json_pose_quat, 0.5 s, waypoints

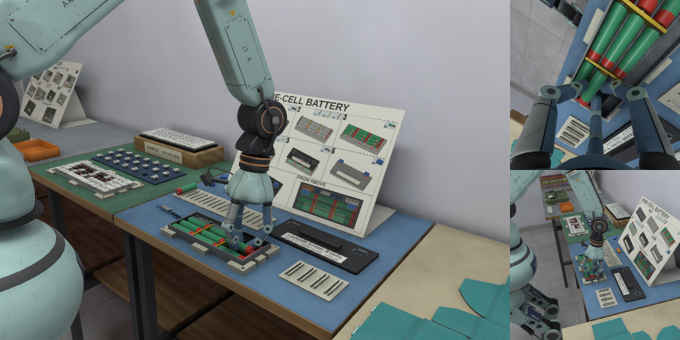R 340 -160 29, -22 -1 -98, 97 5 -22, 19, tips 0 -20 147, 13 10 146, -13 10 146. Base. Camera -168 -658 442, 69 63 -34, 68 -73 2
{"arm": {"position": [0.340, -0.160, 0.029], "rotation": [0.076, -0.684, -0.721, 0.081], "gripper": 0.019, "thumb": [0.000, -0.020, 0.147], "index": [0.013, 0.010, 0.146], "middle": [-0.013, 0.010, 0.146]}, "base": [0.000, 0.000, 0.000]}

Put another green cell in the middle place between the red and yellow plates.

{"arm": {"position": [0.339, -0.160, 0.028], "rotation": [0.077, -0.684, -0.721, 0.080], "gripper": 0.033, "thumb": [0.000, -0.024, 0.147], "index": [0.021, 0.012, 0.147], "middle": [-0.021, 0.012, 0.147]}}
